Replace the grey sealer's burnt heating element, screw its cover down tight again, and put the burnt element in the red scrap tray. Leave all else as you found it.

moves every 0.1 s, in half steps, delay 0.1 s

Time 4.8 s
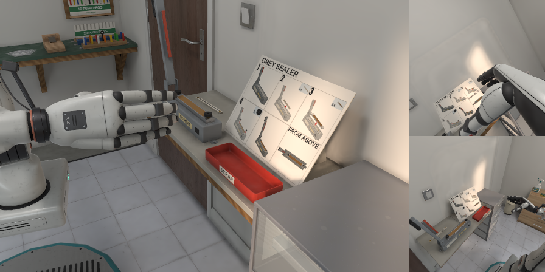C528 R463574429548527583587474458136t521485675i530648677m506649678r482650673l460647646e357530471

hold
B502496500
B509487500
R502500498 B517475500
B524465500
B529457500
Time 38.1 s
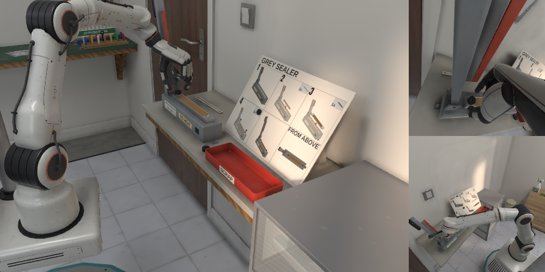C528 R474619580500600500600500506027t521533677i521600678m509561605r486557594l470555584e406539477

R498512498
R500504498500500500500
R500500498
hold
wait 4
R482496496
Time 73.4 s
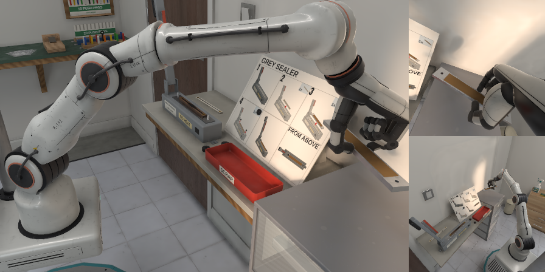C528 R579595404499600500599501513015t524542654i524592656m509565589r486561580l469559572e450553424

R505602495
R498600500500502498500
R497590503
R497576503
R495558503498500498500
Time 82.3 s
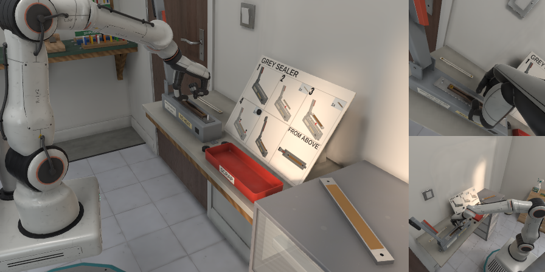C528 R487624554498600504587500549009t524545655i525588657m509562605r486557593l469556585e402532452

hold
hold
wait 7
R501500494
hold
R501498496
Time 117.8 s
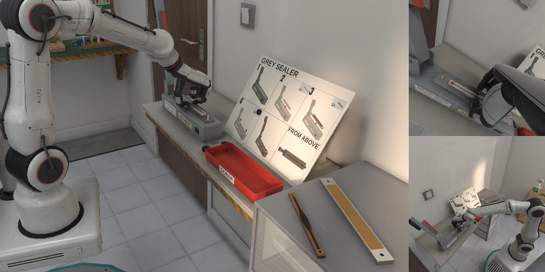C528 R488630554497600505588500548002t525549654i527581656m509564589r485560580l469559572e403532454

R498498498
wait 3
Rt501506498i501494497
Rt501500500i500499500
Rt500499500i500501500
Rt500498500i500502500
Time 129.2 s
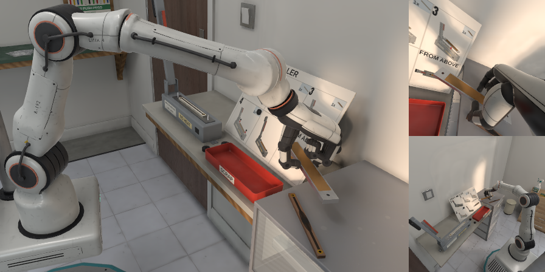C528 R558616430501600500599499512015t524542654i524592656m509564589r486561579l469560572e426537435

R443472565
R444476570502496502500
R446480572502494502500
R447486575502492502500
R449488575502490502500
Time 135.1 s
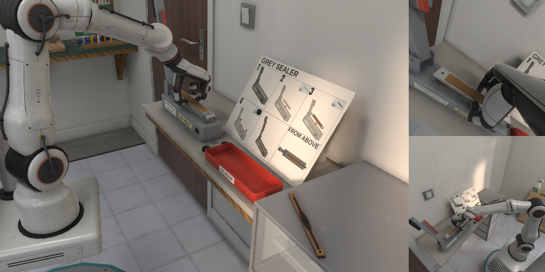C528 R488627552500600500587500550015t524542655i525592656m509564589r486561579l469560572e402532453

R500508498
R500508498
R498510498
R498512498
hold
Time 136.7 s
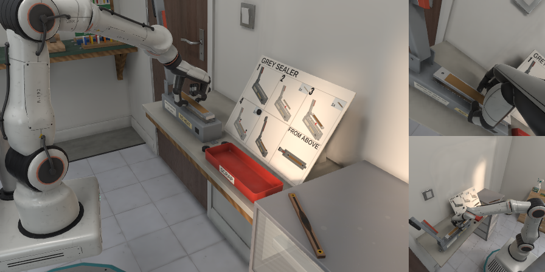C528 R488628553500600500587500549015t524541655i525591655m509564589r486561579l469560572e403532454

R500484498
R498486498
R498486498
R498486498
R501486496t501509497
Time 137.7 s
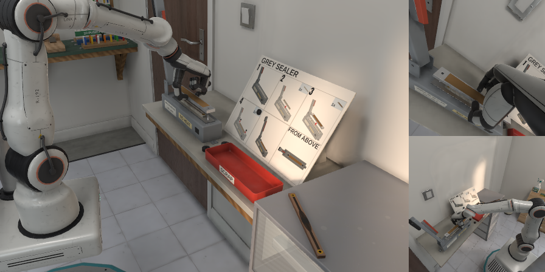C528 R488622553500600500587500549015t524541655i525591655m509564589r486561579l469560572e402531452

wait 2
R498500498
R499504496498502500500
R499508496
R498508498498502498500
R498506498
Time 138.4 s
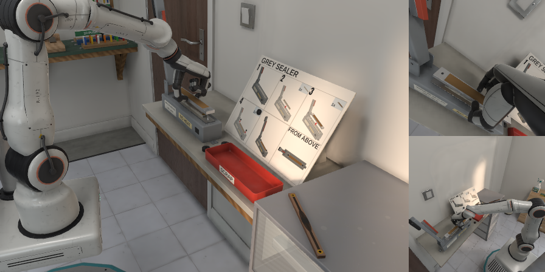C528 R488624552500600499587500549015t524541655i525591655m509564589r486561579l469560572e402532453

R498506498498500500500
R500506498
R500504498
R498502498
R498504498
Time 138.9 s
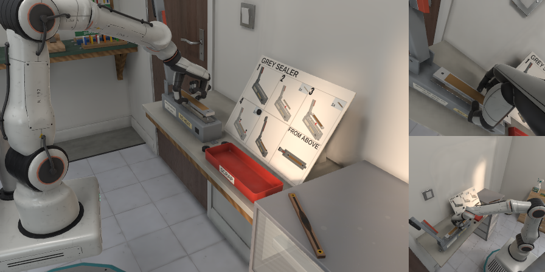C528 R488626552501600498588500548015t524541655i525591655m509564589r486561579l469560572e402532454

R500506498
R500506498
R498508498
R498508498
R498508498
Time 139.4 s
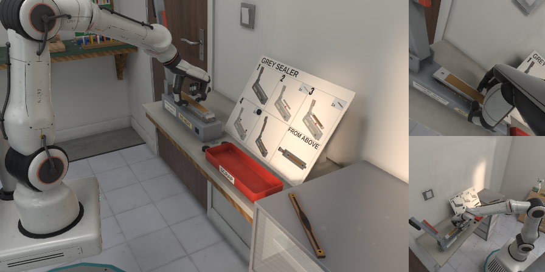C528 R488628552501600498587500548015t524541655i525591655m509564589r486561579l469560572e403532454

R500508498
R500508498
R498504498
R498500498
hold
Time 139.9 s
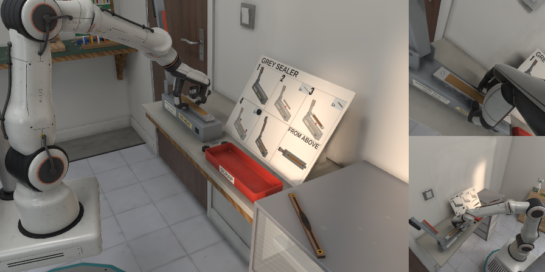C528 R488631552501600498587500548015t524541655i525591655m509564589r486561579l469560572e403532455

hold
Rt501506498i501495499
R498498498t500502500i500499500
Rt500499500i500501500
Rt500498500i500501499
Rt500498499i500501499
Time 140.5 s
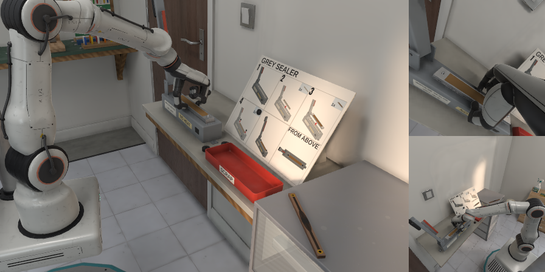C528 R488631553501600498588500548017t524540655i524593656m509564589r486561579l469560572e403532455

R501498496t500498500i500502500
Rt499494500i499506500m500499503r500499502l500499502
Rm500498509r500496505l501497504
Rm500497511r500497509l501497508
Ri500501501m500499510r500500506l500499505
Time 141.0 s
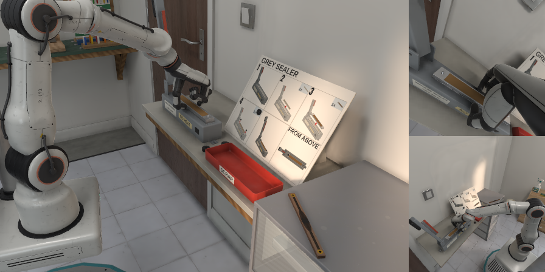C528 R488631552501600498587500548026t523534655i524599656m509562595r486558583l469557576e403532455

Ri500501501m500500507r500500504l500499503
Rr500500503l501500502
Rm500500502l501500502
Rm500500501r500500503l501500502
Rr500500503l500500503
hold
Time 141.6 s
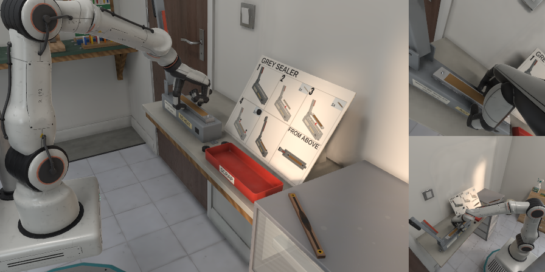C528 R488631552501600498587500548027t523533655i524600656m509562605r486558591l470556582e403532455

Rr500499502l501500502
R498494498
R498478498
R501462496
R506456489
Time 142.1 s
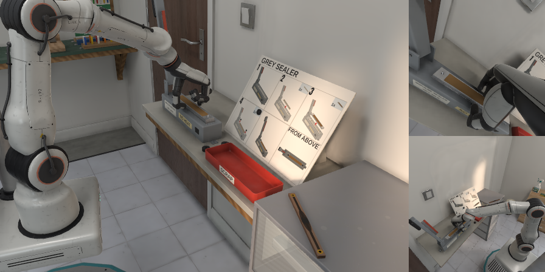C528 R488629552501600498588500548027t523533655i524600656m509562605r486557594l470556585e403532454

R510464482
R507478487
R501492494
hold
hold
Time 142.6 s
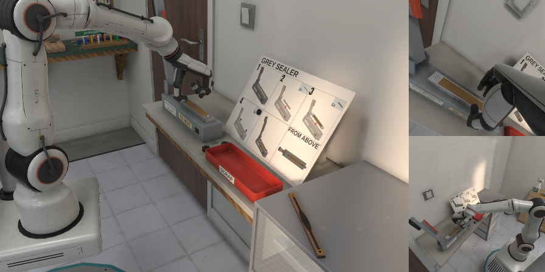C528 R489622550501600498588500548027t523533655i524600656m509562605r486557594l470556585e401531452

hold
Rt501496506i499506508
Rt501483518i497522519
Rt500466521i498538519
Rt501460512i500537508
Rt497470502i501518501
Rt498486498i501508499
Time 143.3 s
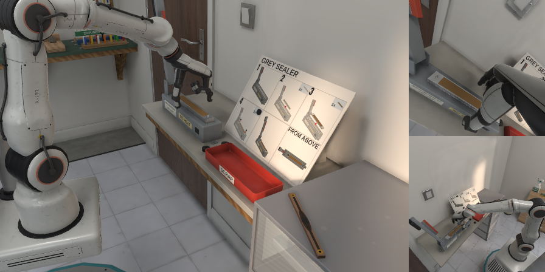C528 R489622550501600498588500548081t524499677i521640678m509562605r486557594l470556585e402531452

Rt498495499
hold
hold
R504498491t500503501i499496501
R510498484t500509502i499490501
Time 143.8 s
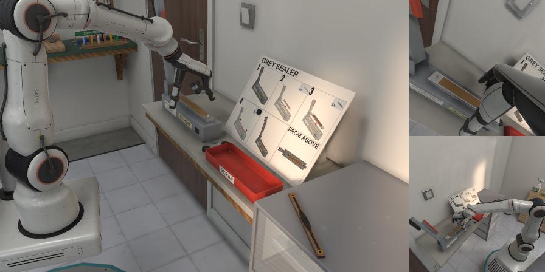C528 R489622550501600498588500548099t521484675i522646677m509562605r486557594l470556585e402531452

R513498478t500513501i500489500
R516498475502502500500t500512500i500491499
R520498465t500510499i500491499
R525498460t500511500i500488500
R528498457t500513500i500487500
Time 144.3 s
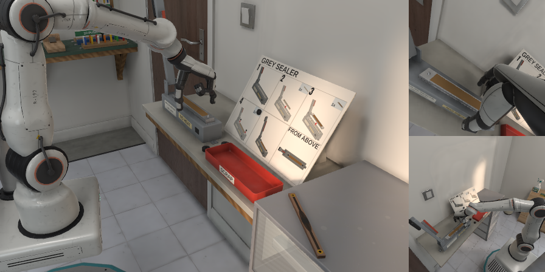C528 R493622544501600499588500548074t522501676i521630678m509562605r486557594l470556585e401531450

R530498453t500513500i500487500
R532498447t500511500i500487500
R534498446t500511500i500488500
R534498446502502498500t500510500i500488500
R534498446t500510500i500489500
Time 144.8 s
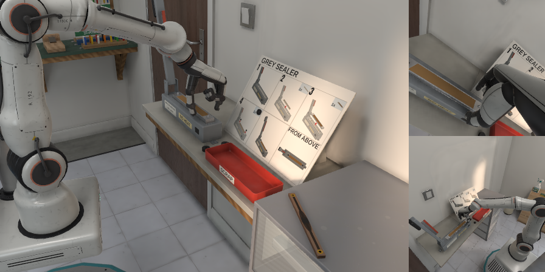C528 R502622531500600499588500548044t522519677i521608678m509562605r486557594l470556585e400531447

R534498446t500510500i500496500
R534500446t500510500i500496500
R534506448t500502499i500495499r500500499l500500499
R531512451t499500500i500498500r500500499l500499500
R526518456t499500500
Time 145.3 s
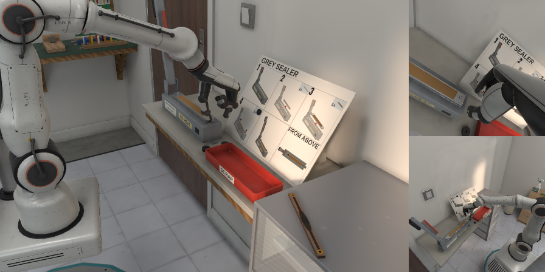C528 R511623517500600500588500547025t522534676i522597678m509562605r486557594l470556585e400531445

R522522466t500507499i500495499m500500498r500500498l500500499
R515530479t500501500i499500500m500500501r500500501l500501500
R507536487502502500500t501502500i500498500m500500501r500500501
R502534492t501506499i501494499m500500498r500501498l501500498
R501528496t500500501i500499500m499500500r499500500l501500500
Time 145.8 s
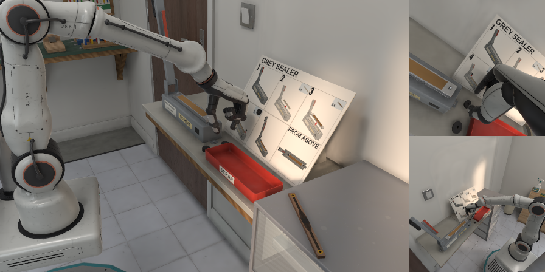C528 R516630510500600501588500547022t521535676i521596678m509561605r486557594l470556584e403531446

R498520498i499504501r500500501
R498516498
R498508498t500499500
Rm500500501
hold
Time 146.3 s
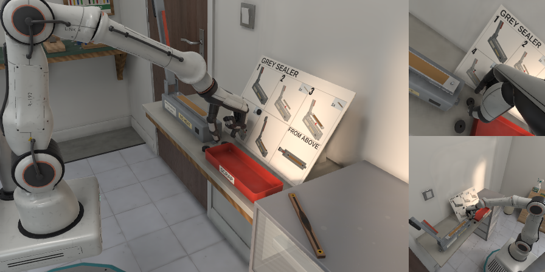C528 R516636509500600501588500547023t521535677i522597678m508561605r486557594l470556584e405531447

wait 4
R498506498
R498512498498500500500
R498518498
R498522500
R498522498i500500499
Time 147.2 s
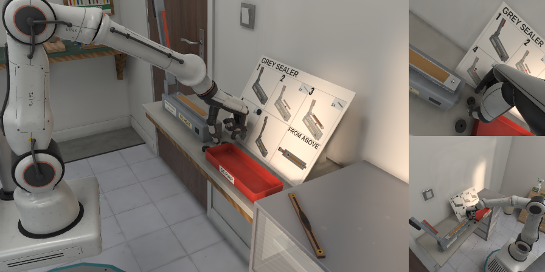C528 R516638509500600500588500547023t521535677i521598678m509561606r486557594l470556584e406531447

R498518498
hold
hold
hold
Rt500506500i500497501
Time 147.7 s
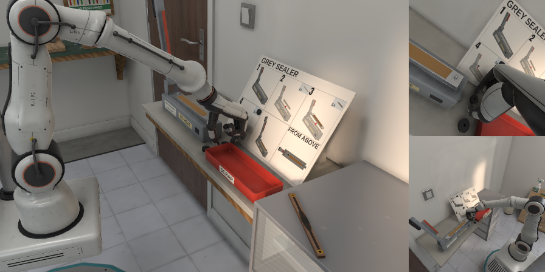C528 R516642509500600500588500547023t521536677i522597677m509562606r486557594l470556584e407532448

Rt500512500i500491501
Ri500489500
Rt500503499i500496499m500500499r500500499
Rt501506498i501494498m500500496r500500497l500500498
Rt501510497i501491497m500499495r500500496l500500496
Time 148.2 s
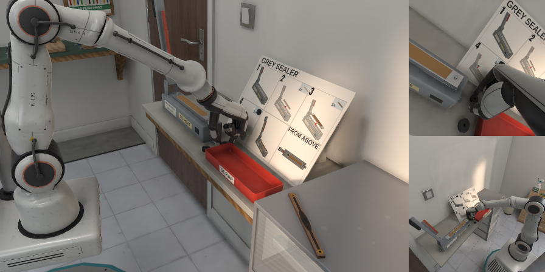C528 R516642509500600500588500547011t521544677i522590678m509562605r486557593l470556584e407532448

Rm500500495r500500496l501500496
Rm500500495r500500496l501501496
Rm500500495r500500496l501501497
Rm500500496r500501496l500501497
Rm500500496r499501496l500501497
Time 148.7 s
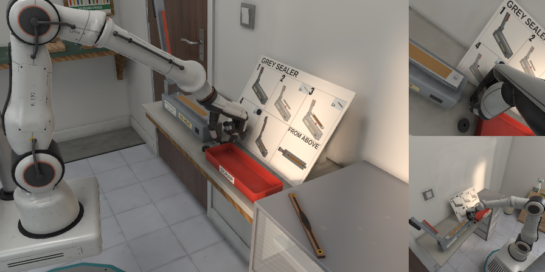C528 R516642509500600500588500547009t521545676i522589678m509561597r486557587l470557578e407532448

R500492500m500500496r499501496l500501497
R498478500m500500496r499501496l500501497
R498456498m500501496l500501497
R498434498r500502498
R495418505m500502498r500502498
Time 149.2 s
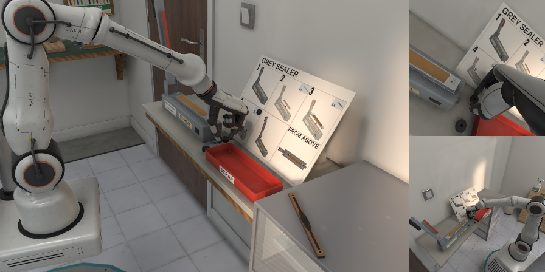C528 R516636509500600500588500547009t521545676i522589678m509562590r486558581l469559573e405531447

R488406516
R476416536500496500500
R462438561500494500500
R452466580500492502500
R446482589500490502500
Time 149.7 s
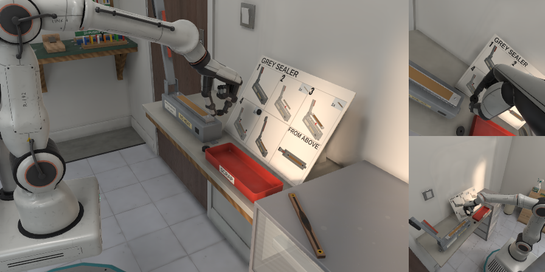C528 R510616519501600500587499549010t521545676i522589678m509564589r486560580l469559572e398530444

R446492591500488502500
R445494593502488500500
R446496591502488500500
R444496588502488502500
R444494590503490503500
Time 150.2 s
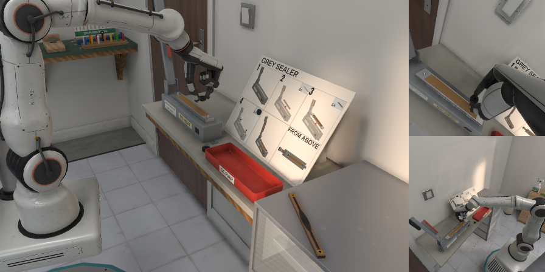C528 R496614545501600499581500558010t521545676i522589678m509564589r486560580l469559572e400531448

R446494589504490501500
R446494589504488501500
R446494589502488500500
R450496581502490500500
R457500568504492501500
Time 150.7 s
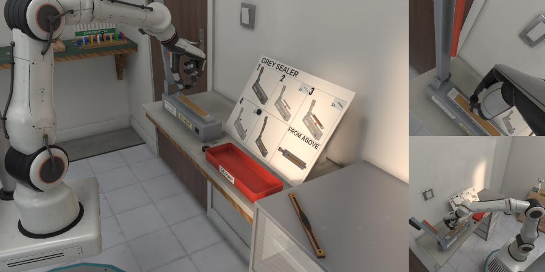C528 R481612570501600499575500566010t521545676i522589678m509564589r486560580l469559572e404533458

R471506547
R488516520
R498518502
hold
hold
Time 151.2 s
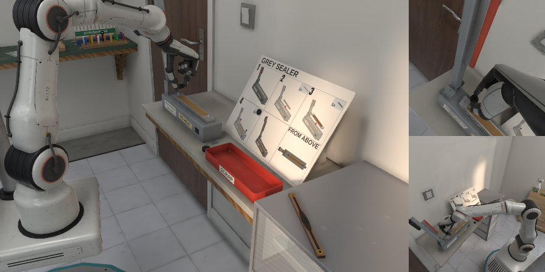C528 R476616579501600501574499568010t521545676i522589678m509564589r486560580l469559572e405534463

hold
hold
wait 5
R496500499
R494502501
R492504500
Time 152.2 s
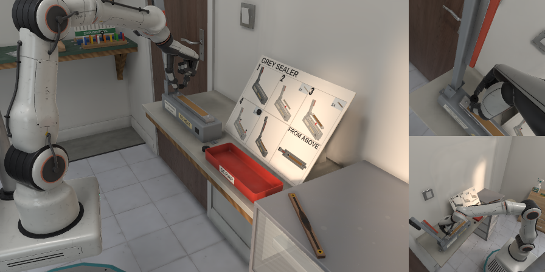C528 R476616579501600501574499568010t521545676i522589678m509564589r486560580l469559572e405534463

R490504500
R490504500
R490504500
R490504500
R494504499
